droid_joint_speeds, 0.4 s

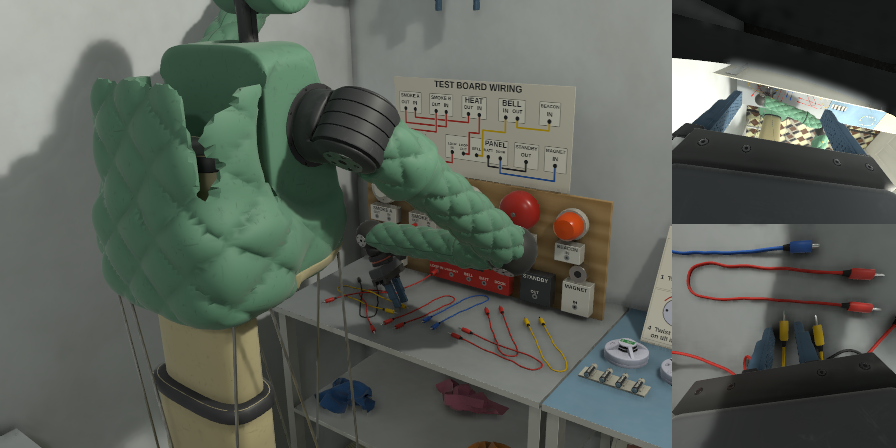R joints 50 15 -91 94 43 -106 164, 592 47 21, 5 -42 -91, -99 -13 0, 28. L joints 126 18 -108 68 123 -97 47, 882 37 813, 0 0 -100, 0 -100 0, 110. Torso joints 922. Camera -861 -1030 921, 70 63 -34, 65 -76 -6

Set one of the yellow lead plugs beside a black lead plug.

[0.00, 0.00, 0.00, -0.01, -0.01, 0.01, -0.01, 0.74, 0.00, 0.00, 0.00, 0.00, 0.00, 0.00, 0.00, 0.00, 0.000]
